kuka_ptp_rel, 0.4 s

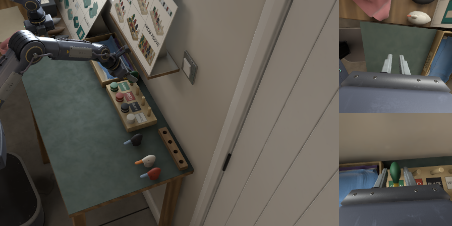R joints -28 59 -30 68 -20 23 34, 729 -114 83, 64 -9 -76, -10 -99 3, 41. L joints -6 21 6 102 -27 58 -70, 458 181 131, 9 -1 -100, 99 -9 9, 18. Torso joints 446. Base. Camera 93 -1202 1362, 40 50 -76, 85 -52 11

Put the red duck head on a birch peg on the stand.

R: PTP_REL {A1 -1.67, A2 -1.88, A3 -0.77, A4 2.31, A5 -0.22, A6 0.08, A7 0.48}
